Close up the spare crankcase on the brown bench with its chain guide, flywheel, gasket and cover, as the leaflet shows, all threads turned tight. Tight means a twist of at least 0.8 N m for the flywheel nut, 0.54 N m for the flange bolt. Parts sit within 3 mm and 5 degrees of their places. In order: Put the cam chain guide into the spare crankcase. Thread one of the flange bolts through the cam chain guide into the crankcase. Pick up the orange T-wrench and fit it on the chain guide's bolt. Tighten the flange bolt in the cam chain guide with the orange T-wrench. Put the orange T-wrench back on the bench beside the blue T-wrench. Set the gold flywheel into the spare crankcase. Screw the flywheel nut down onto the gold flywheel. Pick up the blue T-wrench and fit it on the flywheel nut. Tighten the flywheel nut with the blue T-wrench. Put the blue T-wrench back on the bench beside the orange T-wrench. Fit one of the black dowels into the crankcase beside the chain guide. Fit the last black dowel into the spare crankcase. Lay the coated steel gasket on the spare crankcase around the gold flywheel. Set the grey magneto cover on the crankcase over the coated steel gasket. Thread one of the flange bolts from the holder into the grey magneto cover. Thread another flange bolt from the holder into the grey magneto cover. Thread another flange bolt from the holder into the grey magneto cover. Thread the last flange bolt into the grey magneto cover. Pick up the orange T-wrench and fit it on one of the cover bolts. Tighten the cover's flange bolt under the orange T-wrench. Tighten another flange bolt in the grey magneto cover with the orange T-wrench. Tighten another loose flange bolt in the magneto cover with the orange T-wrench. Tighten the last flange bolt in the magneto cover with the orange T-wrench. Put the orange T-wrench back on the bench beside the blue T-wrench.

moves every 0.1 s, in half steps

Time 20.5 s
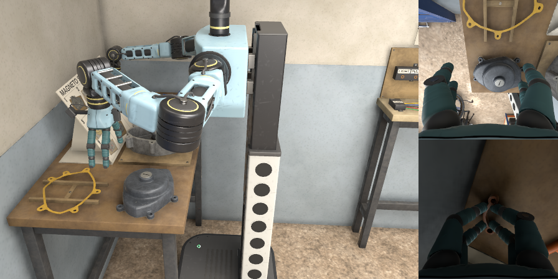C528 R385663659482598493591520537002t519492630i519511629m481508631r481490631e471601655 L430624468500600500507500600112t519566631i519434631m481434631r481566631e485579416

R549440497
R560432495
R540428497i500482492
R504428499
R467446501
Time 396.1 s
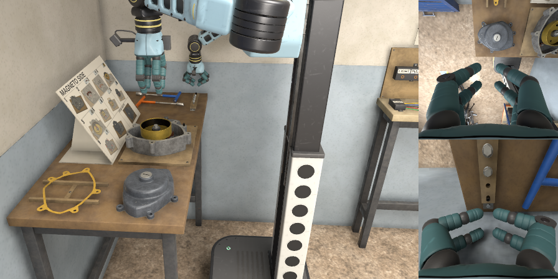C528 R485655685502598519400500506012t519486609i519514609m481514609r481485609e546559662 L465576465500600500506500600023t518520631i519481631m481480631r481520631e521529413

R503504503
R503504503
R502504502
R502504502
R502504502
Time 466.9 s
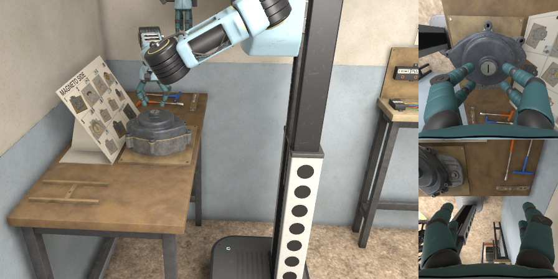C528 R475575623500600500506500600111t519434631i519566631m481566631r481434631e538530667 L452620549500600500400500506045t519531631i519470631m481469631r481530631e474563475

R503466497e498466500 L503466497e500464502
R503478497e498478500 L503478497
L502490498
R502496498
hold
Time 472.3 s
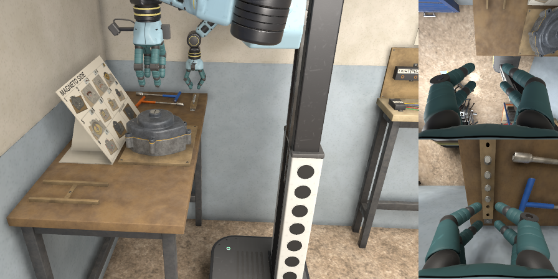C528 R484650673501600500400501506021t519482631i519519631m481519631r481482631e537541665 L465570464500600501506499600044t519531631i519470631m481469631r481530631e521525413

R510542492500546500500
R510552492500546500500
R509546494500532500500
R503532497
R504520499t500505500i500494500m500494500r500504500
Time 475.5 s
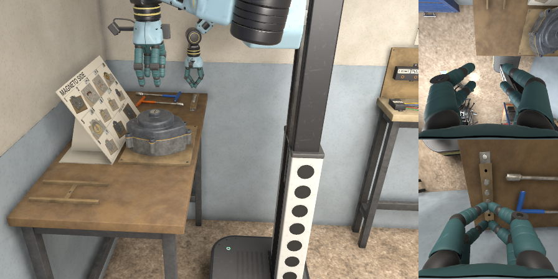C528 R483643661500600500400500507000t519494632i519507632m481506631r481493632e538537666 L465570464500600501506499600044t519531631i519470631m481469631r481530631e521525413

R482446406498436500500r500507497 L502500498
hold
hold
R499498496m500494497r500506497
Ri500494497
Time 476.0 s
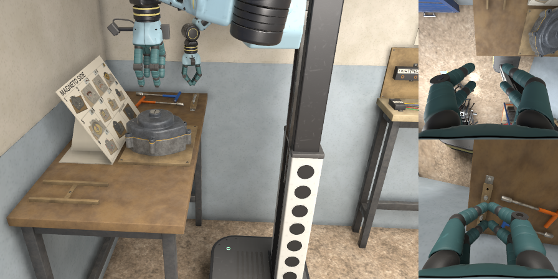C528 R481638651500600500401500484000t519494631i519506632m481506631r481494632e539535666 L465570464500600501506499600044t519531631i519470631m481469631r481530631e521525413

R502498500500500500500
Rt500503498
hold
R503502503500502500500t500502499i500495498m500495498r500505498
R506512525500508500500t500498500i500501499m500500499r500500499
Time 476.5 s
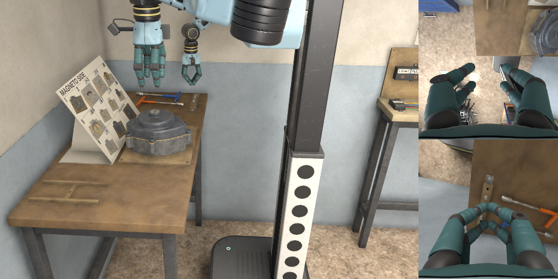C528 R481638652500600500401500485000t519493631i519506631m481506631r481493631e539535666 L465570464500600501506499600044t519531631i519470631m481469631r481530631e521525413

R511522549500516500500t500491500i500509500m500509500r500492500
R514532573500522502500t500488500i500513500m500514500r500487500
R516538583500524502500
R515540581500522502500
R513538571502520500500m500503500
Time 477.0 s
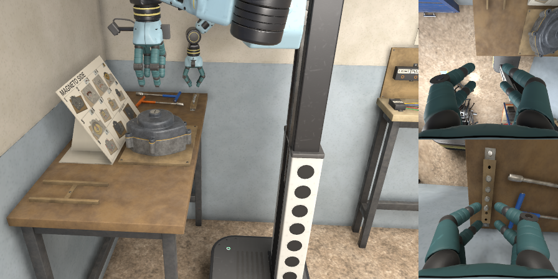C528 R483646667500600499400500500021t519481631i519518631m481519631r481481631e538537666 L465570464500600501506499600044t519531631i519470631m481469631r481530631e521525413

R511532553502516500500r500499500
R508526535
R506516519t500501500m500499500r500501500
R504510509500502502500i500499500
hold
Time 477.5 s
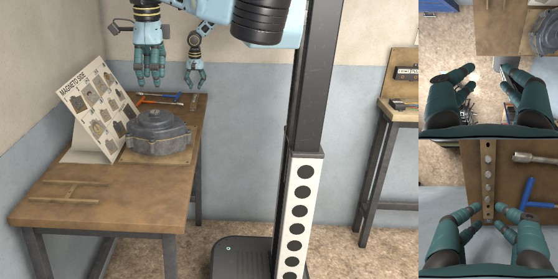C528 R484650673500600500400500506021t519482631i519519631m481519631r481481631e537541665 L465570464500600501506499600044t519531631i519470631m481469631r481530631e521525413

hold
hold
R502520502
R503540503
R503550503
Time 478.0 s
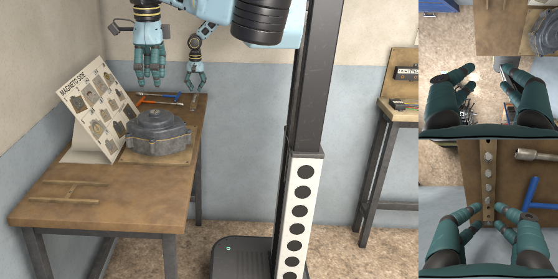C528 R484655674500600500400500506020t519482631i519518631m481519631r481481631e536543664 L465570464500600501506499600044t519531631i519470631m481469631r481530631e521525413

R502544502
R502532502
R502520500t500505500i500495500m500495500r500506500
hold
Rt500505500i500495500m500494500r500506500
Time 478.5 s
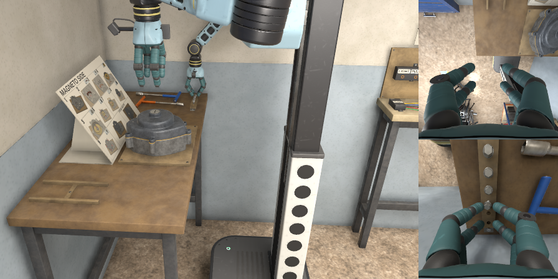C528 R484660674500600500400500506013t519485631i519515631m481516631r481485631e534548662 L465570464500600501506499600044t519531631i519470631m481469631r481530631e521525413

R502500500t500505500i500495500m500494500r500506500
Rt500505500i500495500m500494500r500506500
Rt500499500i500499500m500494500r500506500
Rt500499500m500494500r500506500
Rt500502499i500497499m500498499r500502499
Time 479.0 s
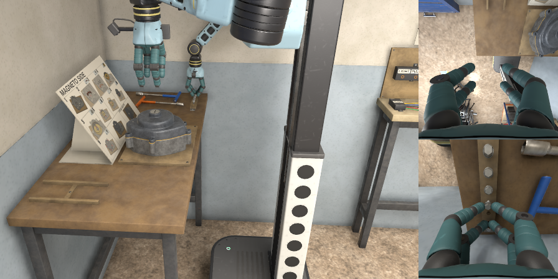C528 R484660674500600500400500506009t519487631i519513632m481508631r481493632e534548662 L465570464500600501506499600044t519531631i519470631m481469631r481530631e521525413

Rt500507498i500492497m500495497r500506497
Rt500508497i500490496m500493496r500507496
hold
hold
R501500496t500505498
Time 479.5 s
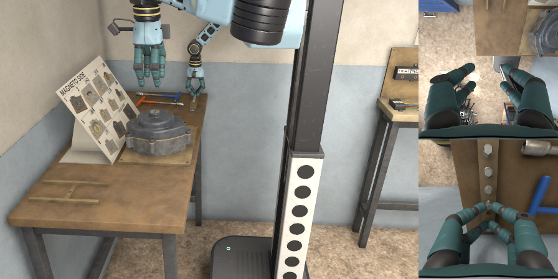C528 R484660674500600500400500506006t519490631i519512631m481507630r481494630e534548662 L465570464500600501506499600044t519531631i519470631m481469631r481530631e521525413

R501498494
hold
hold
hold
hold
hold
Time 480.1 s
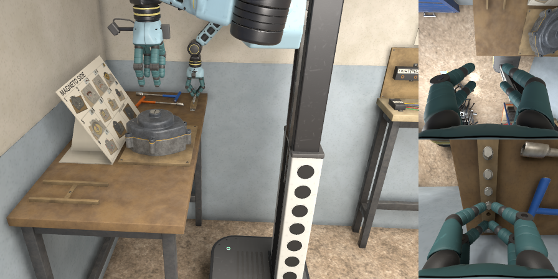C528 R484660673500600500400500506006t519490631i519512631m481507630r481494630e534548662 L465570464500600501506499600044t519531631i519470631m481469631r481530631e521525413

R502498498
hold
hold
R502490498
R502484498
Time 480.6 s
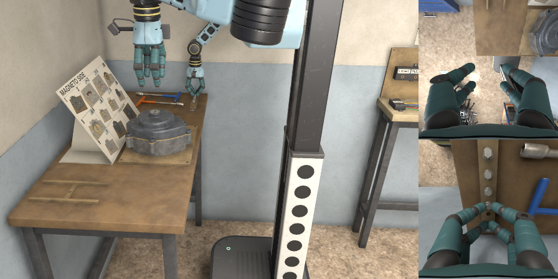C528 R484660673500600500400500506006t519490631i519512631m481507630r481494630e535548662 L465570464500600501506499600044t519531631i519470631m481469631r481530631e521525413

R502478498
R502476498
R502474500
R501472496
R499458484500494500500
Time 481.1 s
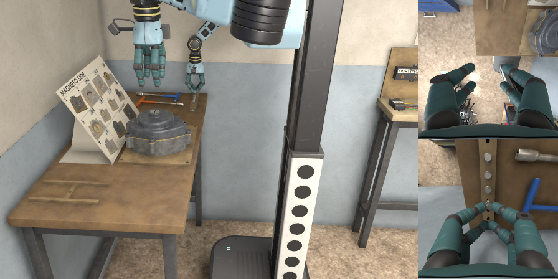C528 R484655673500600500400500506006t519490631i519512631m481507630r481494630e536544664 L465570464500600501506499600044t519531631i519470631m481469631r481530631e521525413

R494442464500482500500
R488428433500460500500
R481424402500440500500
R474424373500422500500
R471428355500412498500
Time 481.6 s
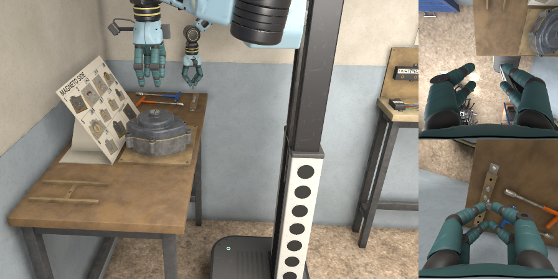C528 R480640655499600500405500470006t519490631i519512631m481507630r481494630e539536666 L465570464500600501506499600044t519531631i519470631m481469631r481530631e521525413

R468432345500408498500
R468438341498406498500
R468442341498406500500
R467446339498406500500e442554478
R467450339500406500500e426560469
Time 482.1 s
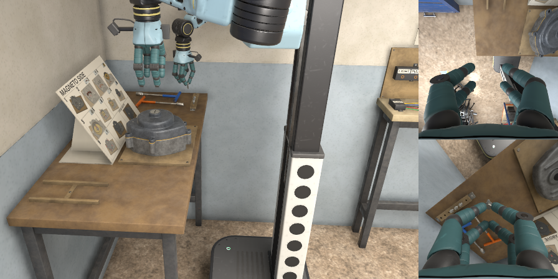C528 R474628625500600500440500420006t519490631i519512631m481507630r481494630e532542664 L465570464500600501506499600044t519531631i519470631m481469631r481530631e521525413

R467454337500406500500
R466458335500404500500
R466460335498404500500
R466464335498404500500
R468468335498404500500
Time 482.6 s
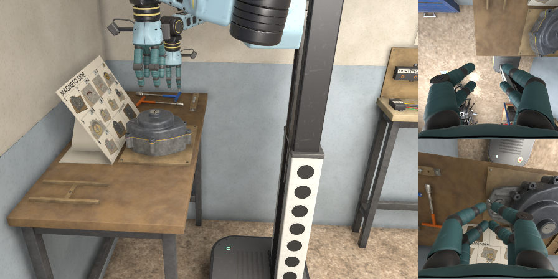C528 R465619587500600500513500401006t519490631i519512631m481507630r481494630e512556651 L465570464500600501506499600044t519531631i519470631m481469631r481530631e521525413

R466474335498402500500
R466478335498402500500
R466484335498402500500
R469492337498402500500
R467504339498402502500
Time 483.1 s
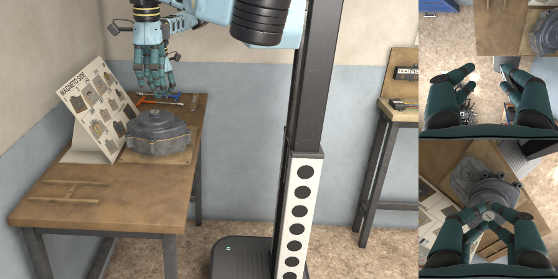C528 R458615552501600500576499435006t519490631i519512631m481507630r481494630e490561625 L465570464500600501506499600044t519531631i519470631m481469631r481530631e521525413

R468516343498402502500
R471534357498408502500
R475548374498418500500
R481562404497440503500
R486570434497462503500
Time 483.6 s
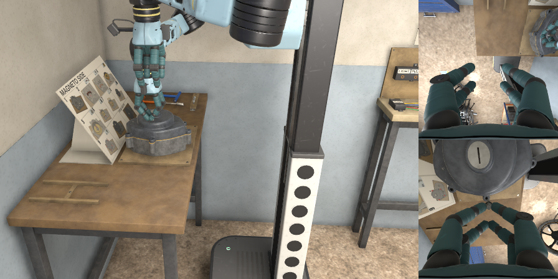C528 R452624524501600501599499489006t519490631i519512631m481507630r481494630e483559595 L465570463500600501506499600044t519531631i519470631m481469631r481530631e521525413

R492566463497482503500
R497556484
R499538496
R502522500
R502510502
